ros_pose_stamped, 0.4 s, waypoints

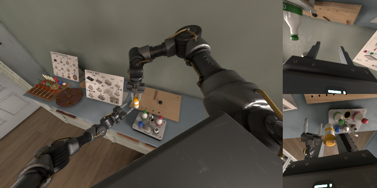R 497 -182 290, -18 13 -97, -61 -79 1, 38. L 555 -137 144, 35 -92 -14, 93 36 0, 62. Base. Camera 119 -35 817, 58 -29 -76, -45 -89 0
right_pose: {position: {x: 0.4970, y: -0.1820, z: 0.2901}, orientation: {x: -0.941, y: 0.319, z: 0.108, w: 0.032}}
right_gripper: {position: 0.0382}
left_pose: {position: {x: 0.5553, y: -0.1368, z: 0.1437}, orientation: {x: 0.429, y: 0.622, z: -0.370, w: 0.540}}
left_gripper: {position: 0.0617}
base: {forward: 0.0000, left: 0.0000, turn_left: 0.000}

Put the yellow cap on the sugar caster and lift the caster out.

right_pose: {position: {x: 0.5410, y: -0.1374, z: 0.2956}, orientation: {x: -0.991, y: 0.068, z: 0.112, w: 0.004}}
right_gripper: {position: 0.0014}
left_pose: {position: {x: 0.5554, y: -0.1371, z: 0.1438}, orientation: {x: 0.429, y: 0.622, z: -0.370, w: 0.540}}
